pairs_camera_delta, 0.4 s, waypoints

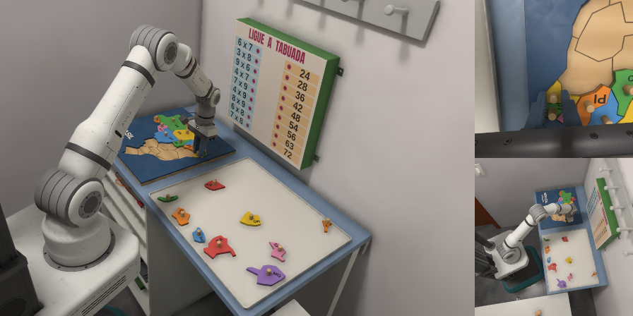R -143 -23 1393, -19 85 49, -68 -47 55, 19. Camera 1580, 10 -82 -57

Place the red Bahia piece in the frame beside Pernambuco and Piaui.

position x=+4 y=-16 z=-16 rotation rx=+0.0 ry=+0.4 rz=+0.3
